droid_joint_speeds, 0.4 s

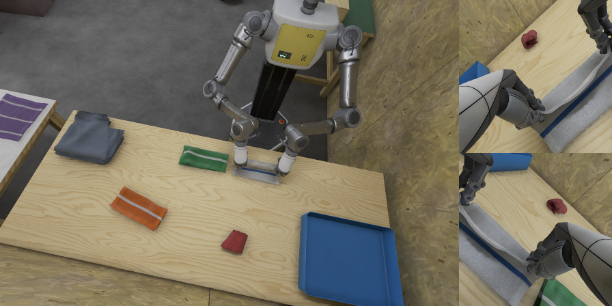R joints 35 30 -35 100 28 -83 38, 680 -176 84, -11 1 -99, 98 15 -11, 0, tips 17 43 135, 26 55 136, 5 55 135, -11 51 132. L joints 52 25 -59 93 31 -78 58, 684 21 86, -11 1 -99, -98 19 11, 0, tips 17 -39 135, 25 -52 135, 8 -55 136, -11 -51 131. Torso joints 771. Base. Camera 1136 -251 1150, -43 0 -90, -15 99 8

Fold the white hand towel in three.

[0.37, -0.15, -0.02, -0.80, 0.49, -0.10, -0.27, 1.00, 0.000, 0.000, 0.000, 0.000, 0.000, -0.003, 0.000, 0.000, 0.000, 0.000, 0.000, 0.000, 0.27, -0.24, 0.07, -0.86, 0.68, 0.05, -0.48, 1.00, 0.000, 0.000, 0.000, 0.000, 0.000, 0.000, 0.000, 0.000, 0.000, 0.000, 0.000, 0.000, 0.000, 0.000, 0.000, 0.000]
